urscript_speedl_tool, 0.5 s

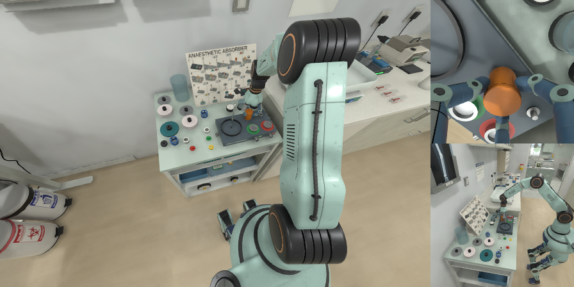R 188 600 564, 0 100 -1, 81 1 58, 34, tips 0 -25 146, 22 13 146, -22 13 146. Base. Head -20 59. Camera 681, 0 86 52, 100 0 0

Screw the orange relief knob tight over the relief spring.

speedl(in_tool([0.000, -0.001, 0.001, 0.00, 0.00, 2.04]), a=5)
rq_move(220)
set_thumb([0.000, 0.000, 0.000])
set_index([0.000, 0.000, 0.000])
set_middle([0.000, 0.000, 0.000])
set_base([0.000, 0.000, 0.000])
set_head([0.00, 0.00])
